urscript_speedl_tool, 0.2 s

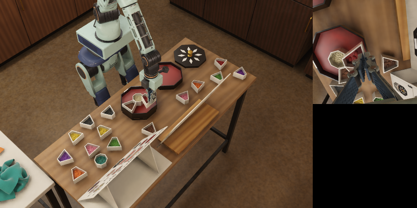R -13 1347 1103, 0 100 1, 75 1 -67, 2. Base. Camera 1479, 1 78 62, 100 -1 0

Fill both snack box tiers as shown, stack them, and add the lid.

speedl(in_tool([-0.002, -0.001, 0.002, 0.00, 0.00, 0.00]), a=5)
rq_move(255)
set_base([0.000, 0.000, 0.00])
